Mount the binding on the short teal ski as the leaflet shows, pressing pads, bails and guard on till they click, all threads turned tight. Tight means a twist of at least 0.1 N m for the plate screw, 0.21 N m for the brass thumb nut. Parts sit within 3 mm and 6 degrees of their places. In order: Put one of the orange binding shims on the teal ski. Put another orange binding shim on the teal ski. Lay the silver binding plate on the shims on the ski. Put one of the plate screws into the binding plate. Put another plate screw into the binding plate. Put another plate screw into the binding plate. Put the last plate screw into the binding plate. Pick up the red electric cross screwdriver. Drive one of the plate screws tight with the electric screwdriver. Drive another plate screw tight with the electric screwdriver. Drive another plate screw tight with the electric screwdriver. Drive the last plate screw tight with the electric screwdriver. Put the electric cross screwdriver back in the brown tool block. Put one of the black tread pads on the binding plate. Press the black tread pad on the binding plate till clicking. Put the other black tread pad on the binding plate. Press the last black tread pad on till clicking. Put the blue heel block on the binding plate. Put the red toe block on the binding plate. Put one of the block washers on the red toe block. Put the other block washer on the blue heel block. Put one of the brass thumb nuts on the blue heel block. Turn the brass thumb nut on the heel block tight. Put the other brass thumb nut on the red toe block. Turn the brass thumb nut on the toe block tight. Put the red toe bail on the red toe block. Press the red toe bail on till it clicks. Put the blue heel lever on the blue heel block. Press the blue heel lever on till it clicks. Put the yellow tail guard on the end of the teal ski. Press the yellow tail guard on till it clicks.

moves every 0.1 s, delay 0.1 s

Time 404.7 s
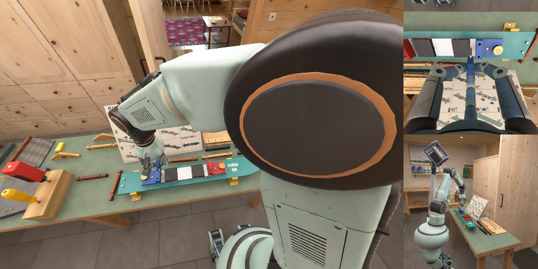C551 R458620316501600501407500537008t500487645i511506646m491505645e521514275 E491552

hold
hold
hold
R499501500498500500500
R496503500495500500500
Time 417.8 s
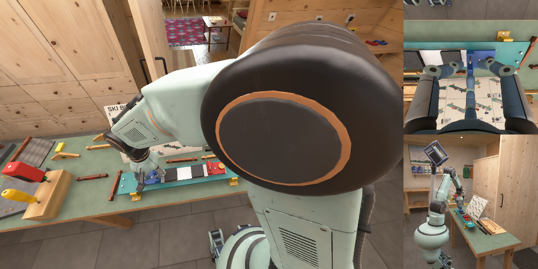C551 R452628309498600503407497538028t500476647i521511647m485508640e516516274 E491552

R501519496
R501521496
R501523496
R501524496m483511511
R502526496
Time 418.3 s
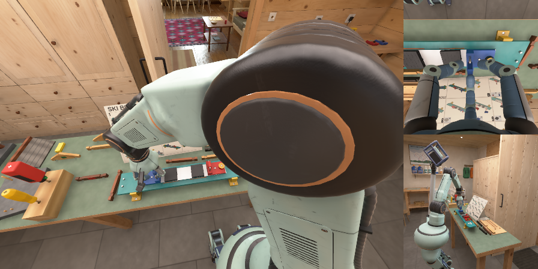C551 R452628309498600503407497538028t500476647i521511647m485508642e516516274 E491552

Rm483512512
R502525495
Rm483512512
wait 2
R502524495
R502522495
R501517495
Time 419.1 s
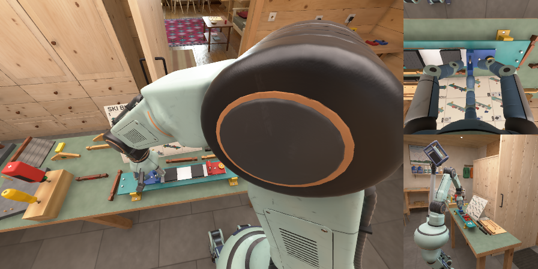C551 R452628309498600504407496538029t500476647i521511647m483509642e516516274 E491552

R501511496
R501502497m484512510
R501493498
R500486501
